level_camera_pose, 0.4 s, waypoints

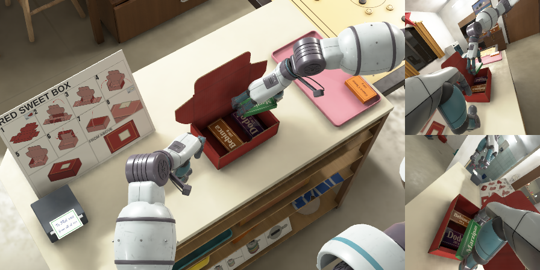R 185 1503 999, -9 97 22, -94 -1 -35, 106, tips 22 -5 154, 30 122 155, 6 121 154. L -15 1436 754, 16 98 12, -43 17 -88, 16, tips 24 -33 133, 26 -84 136, 9 -54 93. Base. Camera 1627, 1 86 51, 100 -1 0
R546876500491597522406499465106t500500500i500500500m500500500 L496859438516598512457517412016t500500500i500500500m500500500 B500500500

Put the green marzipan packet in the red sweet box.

R534879497487597521417500445091t499517502i500491502m500493500 L496859438516598512457518412016i500500499m500500499
